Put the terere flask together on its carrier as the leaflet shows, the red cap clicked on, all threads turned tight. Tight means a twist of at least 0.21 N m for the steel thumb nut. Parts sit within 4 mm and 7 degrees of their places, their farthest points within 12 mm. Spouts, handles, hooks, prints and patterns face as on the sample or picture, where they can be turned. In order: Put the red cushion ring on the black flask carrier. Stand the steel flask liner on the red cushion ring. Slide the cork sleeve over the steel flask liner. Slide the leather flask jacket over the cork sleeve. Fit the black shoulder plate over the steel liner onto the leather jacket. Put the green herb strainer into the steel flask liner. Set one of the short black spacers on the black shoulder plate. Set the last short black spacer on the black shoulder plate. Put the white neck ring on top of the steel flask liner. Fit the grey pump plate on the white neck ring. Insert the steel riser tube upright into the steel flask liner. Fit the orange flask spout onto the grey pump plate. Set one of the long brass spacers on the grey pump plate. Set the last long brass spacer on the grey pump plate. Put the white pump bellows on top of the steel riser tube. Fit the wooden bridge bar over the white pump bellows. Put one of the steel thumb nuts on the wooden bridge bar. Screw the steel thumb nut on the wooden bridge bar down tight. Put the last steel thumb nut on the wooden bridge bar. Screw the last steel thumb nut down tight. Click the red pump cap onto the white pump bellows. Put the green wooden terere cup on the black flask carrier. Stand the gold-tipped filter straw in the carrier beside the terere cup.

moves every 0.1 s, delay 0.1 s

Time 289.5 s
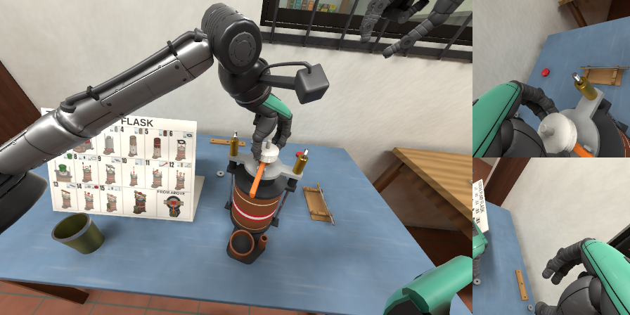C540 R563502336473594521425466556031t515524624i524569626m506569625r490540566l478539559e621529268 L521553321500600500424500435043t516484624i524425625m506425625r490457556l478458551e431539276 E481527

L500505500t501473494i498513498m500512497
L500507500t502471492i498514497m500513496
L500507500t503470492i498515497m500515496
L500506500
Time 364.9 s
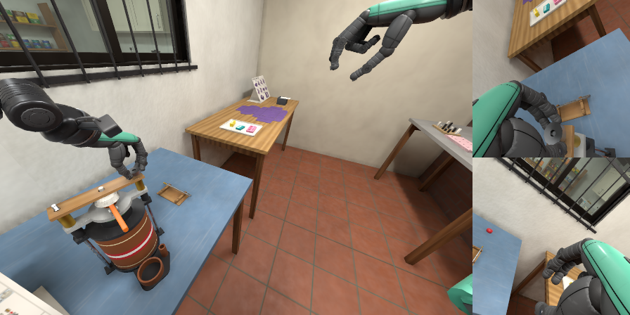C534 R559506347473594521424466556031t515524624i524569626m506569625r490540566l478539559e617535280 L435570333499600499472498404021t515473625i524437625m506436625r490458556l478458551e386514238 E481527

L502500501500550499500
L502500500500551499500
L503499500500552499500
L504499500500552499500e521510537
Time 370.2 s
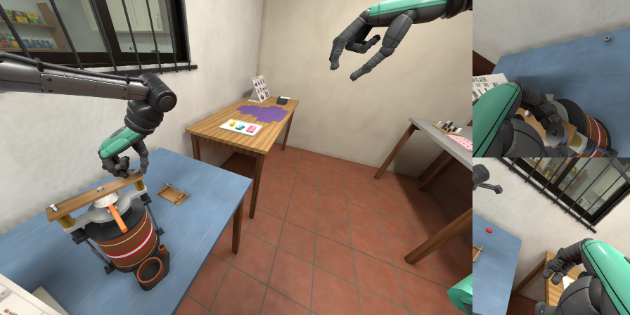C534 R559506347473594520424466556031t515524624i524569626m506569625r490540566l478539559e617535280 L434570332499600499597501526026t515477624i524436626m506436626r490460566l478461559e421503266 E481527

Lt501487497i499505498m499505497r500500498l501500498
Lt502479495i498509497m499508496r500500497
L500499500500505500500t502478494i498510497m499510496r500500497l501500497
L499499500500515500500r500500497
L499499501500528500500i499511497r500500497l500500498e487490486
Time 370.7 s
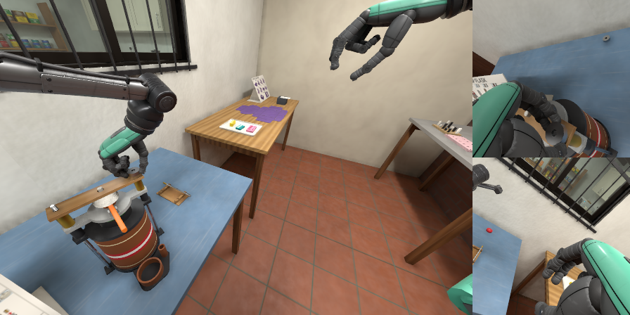C534 R559506347473594520424466556031t515524624i524569626m506569625r490540566l478539559e617534280 L434570332499600499597501523022t515474624i523437625m506437625r490460563l479460557e420503266 E481527

L499499501500540500500t501480494r500500497l500500498
L499499502500548500500r500500497l500500498
L500500502500551499500e466496470
L500500502500551499500t501479494r500499497l500499498
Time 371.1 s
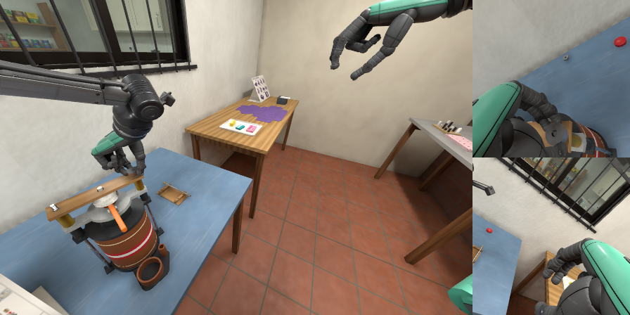C534 R559506347472594520424466556031t515524624i524569626m506569625r490540566l478539559e616534280 L434570333499600498596500471021t515474624i524438625m505438625r490460560l479460554e411499258 E481527

L501500502500551499500
L501499502501552500500e465513469
L501500502501552500500t502485496i499506498m501507497r499499499l500499498
L502500502500550499500t502483495
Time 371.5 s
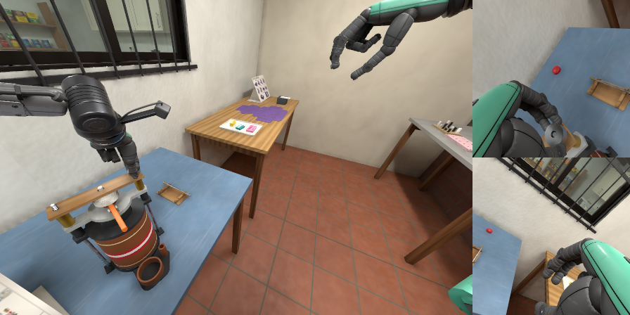C534 R559506347472594520424466556031t515524624i524569626m506569625r490540566l478539559e617534280 L435570333499600498550499413021t514474624i524439625m505438625r490459557l479459552e397502245 E481527

L502500502500548499500t502480495i499507498m500508497r500499499l500499499e479522484
L502500501500548499500t502482495i499506498r500499499
L503499501501547499500t503479494i498507498r500499499e486531498
L503499501500547499500t503478493m500509496e489541508
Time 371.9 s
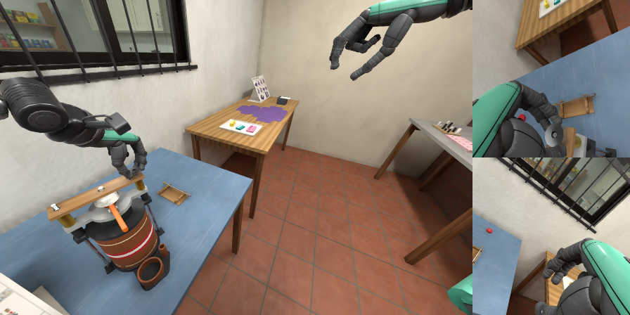C534 R559506347473594521424466556031t515524624i524569626m506569625r490540566l478539559e617535280 L435570333499600498481498402021t514475624i524439625m506438625r490458556l478458551e387511238 E481527

L502500501500549499500
L502500500500551499500i499508497
L504499500500552499500t501478493
L504499500499552499500e521512537
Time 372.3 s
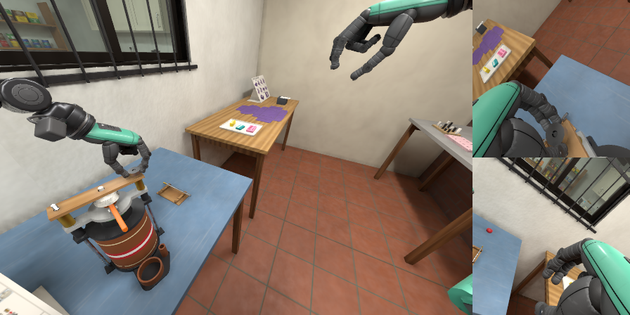C534 R559506347473594521424466556031t515524624i524569626m506569625r490540566l478539559e617535280 L435570333499600500422499437021t516475624i523438625m506439625r490457556l478458551e385525243 E481527

L504499499499552499500e527507539
L504499499499553499500t499478494m500508497e535504543
L504499498499553500500e540500541
L504499498499551500500e544497538
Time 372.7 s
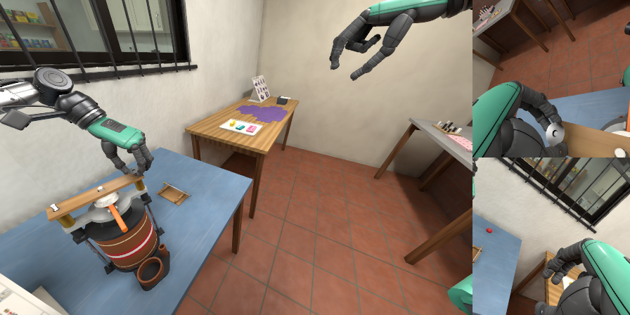C534 R559506347473594521424466556031t515524624i524569626m506569625r490540566l478539559e617534280 L435570333499600500400499507021t516475624i524437625m506439625r490457556l478458551e395529258 E481527

L503499498499543500500e539497529
L503499498499532500500
L503499498498518501500
L503499498498507501500
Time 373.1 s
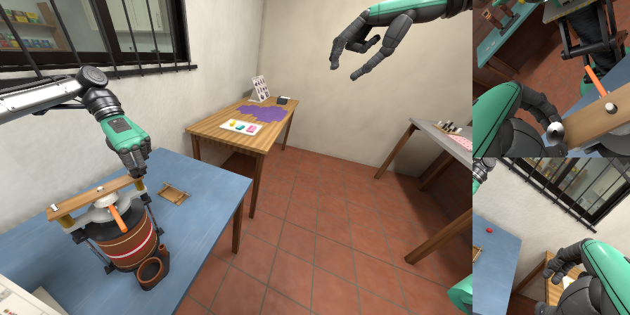C534 R559506347473594520424466556031t515524624i524569626m506569625r490540566l478539559e617534280 L435570332500600501422500563021t516475624i524438625m507439625r490457556l478458551e410528270 E481527

hold
hold
L501499499500500500500t499489497i499505498m500504498
L500499500500498500500t501500500i500499500m500501500
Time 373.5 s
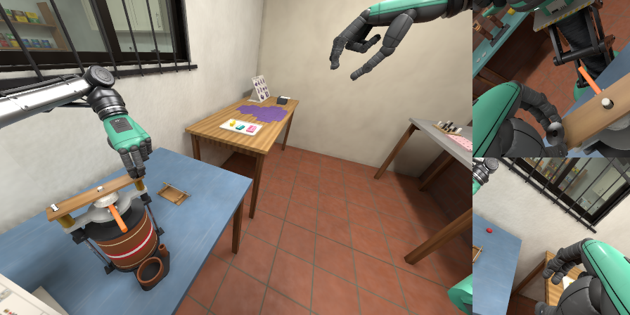C534 R559506347473594520424466556031t515524624i524569626m506569625r490540566l478539559e617534280 L435570332499600500426500567021t516475624i524438625m507439625r490457556l478458551e412528271 E481527

L500499500499493500500t500501500m500499500
L501499500499487500500t500502500i500499500m500499500
L501499500500476500500t500502500i500498500m500498500
L500499500500465500500t500502500i500497500m500498500e468498476
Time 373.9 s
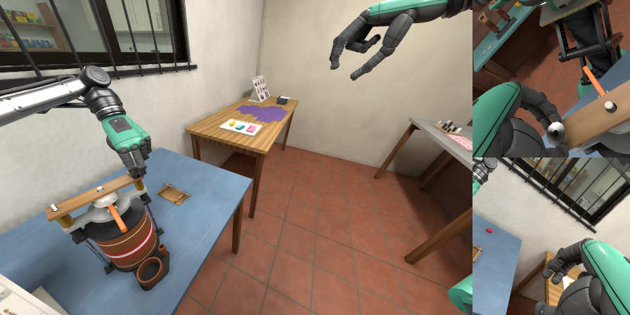C534 R559506347472594520424466556031t515524624i524569626m506569625r490540566l478539559e616534280 L435570332499600500420500560026t516477624i524436625m507437626r490457556l478458551e409529270 E481527

L500499499500455500500t500506500i500492500m500490500r500500503l500501503
L501498499500449500500t499503500r500501504
L501498500500446499500t499501500r500502507l501502506e464495458
L501499501500446499500l500501503
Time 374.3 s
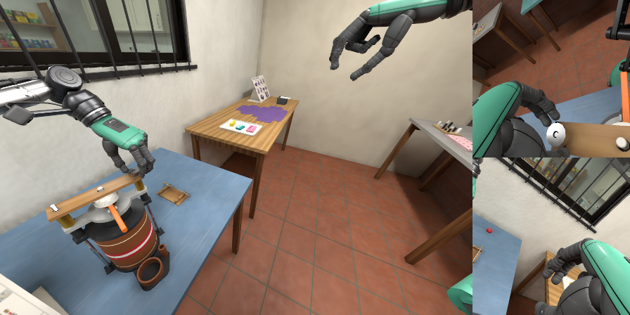C534 R559506347472594520424466556031t515524624i524569626m506569625r490540566l478539559e617535280 L436570333498600499400498503038t516481624i524428625m507428626r490458558l478459553e395528257 E481527

L500500501500446499500t500499500r500500503l500500503e477486461
L500500500500446499500t500499500r500500502l500500502
L500499500501448500500r500500502e493474473
L500499500501451500500
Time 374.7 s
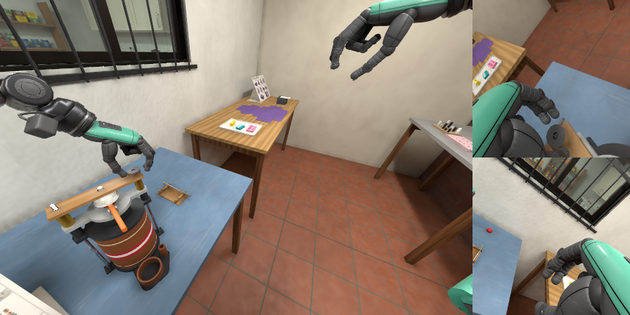C534 R559506347473594520424466556031t515524624i524569626m506569625r490540566l478539559e617534280 L436570333499600498427498432039t515480624i524427625m507426626r490459564l478460557e385522242 E481527

L500499500500453500500r500500502l501500501e507470492
L500500501500453500500
L499500501500452500500
L499500500500449500500l500501501e523475518
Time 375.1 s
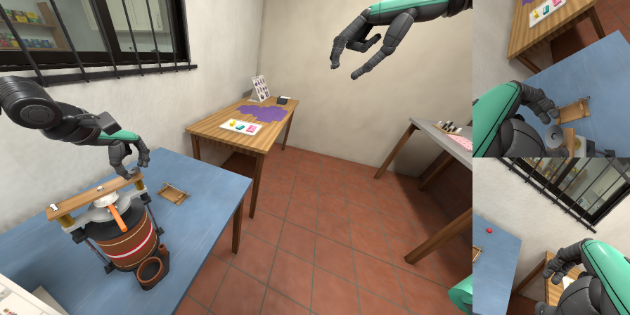C534 R559506347472594520424466556031t515524624i524569626m506569625r490540566l478539559e617535280 L435570333500600499488499401038t515480624i524427625m507426626r490459566l479460559e387511238 E481527

L499500500500446501500
L499499500500445501500e536478531
L499500499499445501500
L499500499499445501500
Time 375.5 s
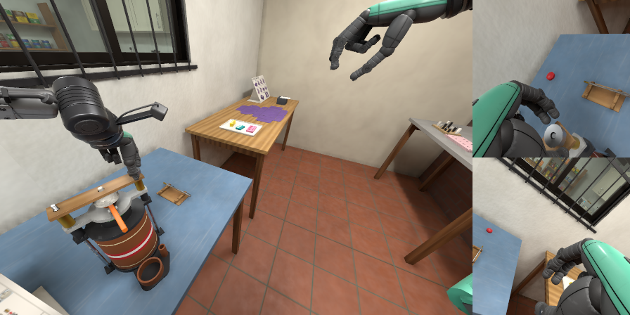C534 R559506347473594520424466556031t515524624i524569626m506569625r490540566l478539559e617535280 L435570333501600500559499419038t515480624i524427625m507426626r490459566l479461560e398502247 E481527

L499501499499445501500e540498535
L500501498499445501500
L501500498499450500500
L502501498499461500500
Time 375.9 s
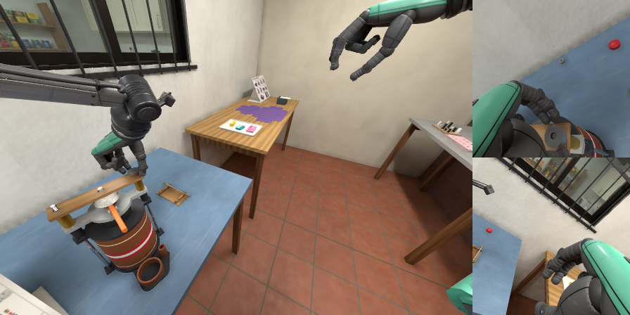C534 R559506347473594520424466556031t515524624i524569626m506569625r490540566l478539559e617535280 L434570333500600500599500485038t515480624i524427625m507426626r490459566l479461560e413500260 E481527

L501500499499474500500e517507513
L500500499499488500500
hold
hold
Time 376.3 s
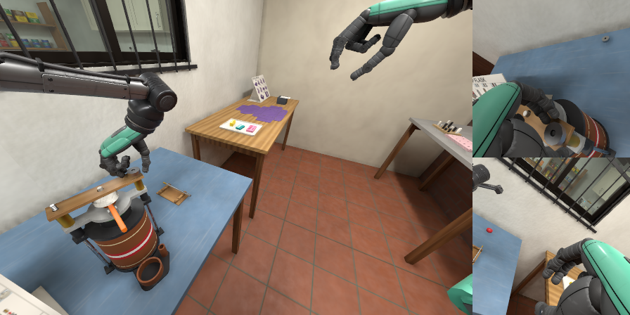C534 R559506347473594520424466556031t515524624i524569626m506569625r490540566l478539559e616534280 L434570333500600499597501526038t515480624i524427625m507426626r490459566l479461560e421503266 E481527

hold
Lt500495500i500504500m499506500
hold
Lt500495500i500504500m500506500
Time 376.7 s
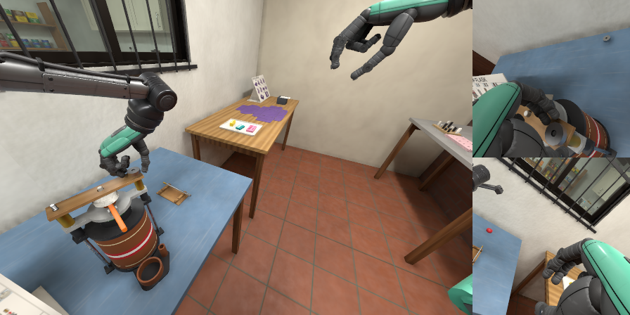C534 R559506347473594520424466556031t515524624i524569626m506569625r490540566l478539559e616534280 L434570333499600499597501526033t515478624i524429625m506429626r490459566l479461560e421503266 E481527

Lt500496500i500504500m500506500
Lt500496500i500504500m500506500
Lt499500500i500504500m500503500
Li500504500m500500499
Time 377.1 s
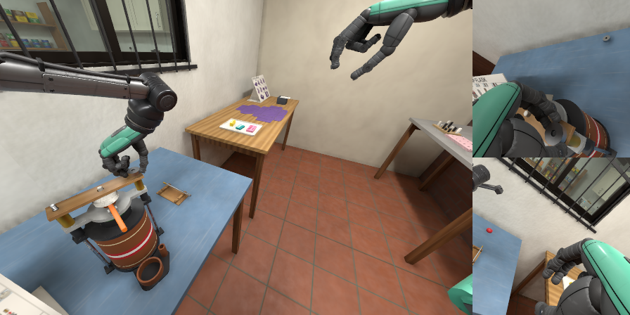C534 R559506347473594520424466556031t515524624i524569626m506569625r490540566l478539559e616534280 L434570333499600499597501526024t515474625i524435625m506435626r490459566l479461560e421503266 E481527

Li500504500m500500499
Li500505500
Lt500492498i499502499m500505498r500500499l500500499
Lt501486497i499504499m500508498r500500497l501500497
Lt501483496i498506498m500509497
L501499500500505500500r500500497l501499497
L500500500500515500500i499507498m499509497r500500497l501499497
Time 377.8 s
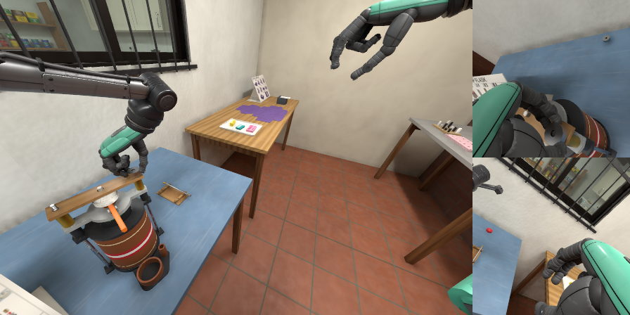C534 R559506347473594520424466556031t515524624i524569626m506569625r490540566l478539559e616534280 L434570333500600499597501526021t515473624i524437625m507435626r490459564l479461557e421503266 E481527

L500500500500528500500r500500497
L500500501500540500500r500500497l500500498e477489479
L500500501500548499500
L501500501500551499500r500499497l500500498
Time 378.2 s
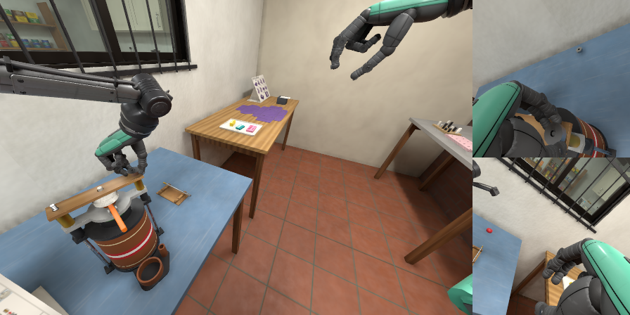C534 R559506347472594520424466556031t515524624i524569626m506569625r490540566l478539559e616535280 L434570333499600499599501489021t516472624i524437625m506436626r490460560l479460554e415501261 E481527

L501500501500551500500t500484496i499507498l500499498e465501469
L501500501501551500500t501482494i499508497m500510496r500499498
L502500501500552499500t500485496i499506498m500508497r499499498l500499499e466512469
L502500501500552499500t501483495m500508497l500499499
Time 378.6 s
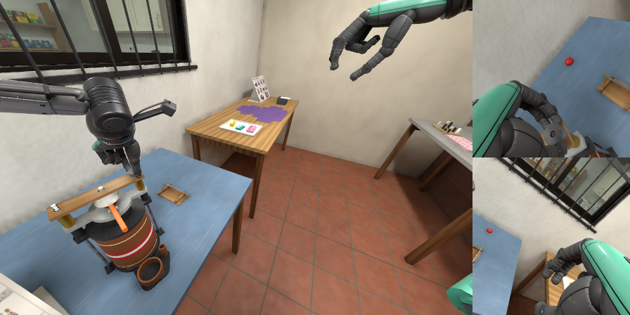C534 R559506347472594520424466556031t515524624i524569626m506569625r490540566l478539559e617535280 L435570333499600499565500424020t515473625i524438625m506436625r490459558l479459552e400501249 E481527

L502500501500551499500r500499499
L502500501501549499500t501484495r500499499e479522483
L502500501501547499500t501481495i499506498m500509497
L503500500501547500500t502479493i499507497m500510496e486529496
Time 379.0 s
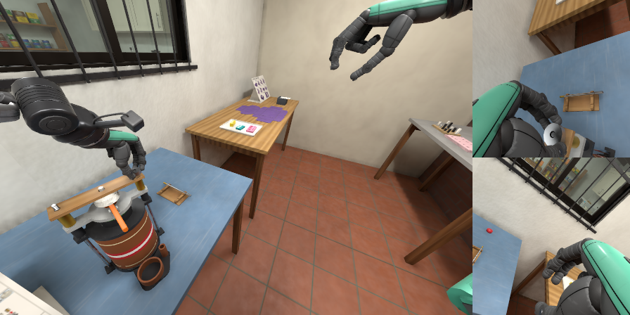C534 R559506347473594520424466556031t515524624i524569626m506569625r490540566l478539559e617535280 L436570333500600498497498400020t515473624i524439625m506437625r490458556l478458551e389509239 E481527

L503500500500547500500t502477493i499508498e489540507
L502500500500549499500i499507498
L501500500499551499500
L503500500499552499500
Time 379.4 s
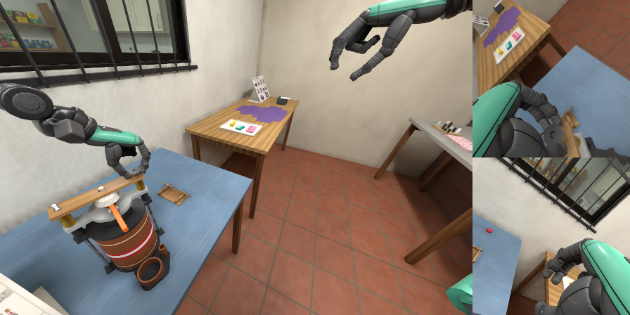C534 R559506347473594520424466556031t515524624i524569626m506569625r490540566l478539559e617535280 L436571333499600499435499424020t516473624i524439625m506437625r490457556l478458551e384523240 E481527

L503500500499552499500
L503500499499553499500e527507539
L503500499499553499500t499477493
L503500499499553500500e540499541
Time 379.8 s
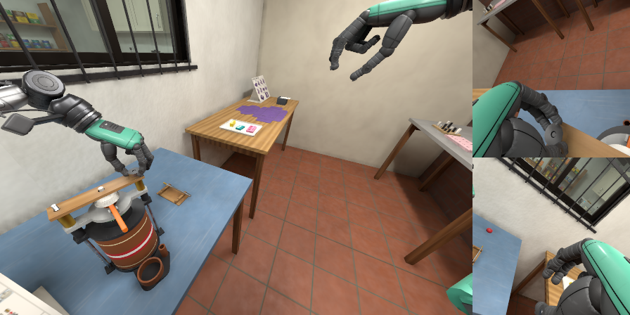C534 R559506347473594521424466556031t515524624i524569626m506569625r490540566l478539559e617535280 L435571332499600500401499488020t517473625i524439625m506437625r490457556l478458551e392529254 E481527

L503499499499551500500
L503499499499543500500
L503499499499532500500
L503499499499518500500t498478492i498508497e519496511
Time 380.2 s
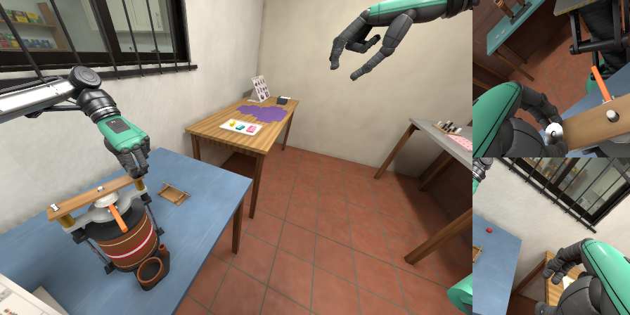C534 R559506347473594520424466556031t515524624i524569626m506569625r490540566l478539559e617535280 L435570332500600500416500555020t517473625i524439625m506437625r490457556l478458551e407529268 E481527

hold
L503499499499502501500
hold
Lt498483495i499506498m500507497
